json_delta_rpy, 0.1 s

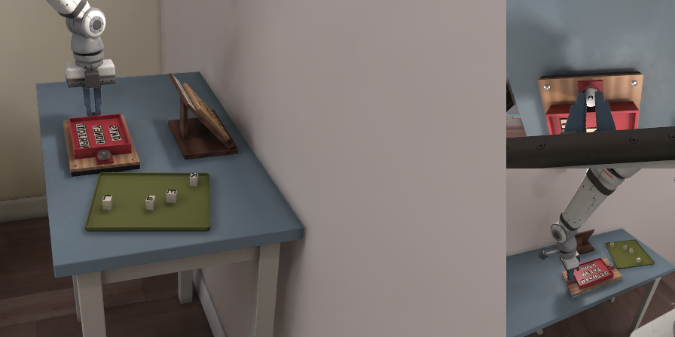R 461 279 911, 0 0 -100, 100 5 0, 11. Base. Camera 368 -1226 1596, 28 82 -49, 95 -30 5

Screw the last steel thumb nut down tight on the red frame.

{}
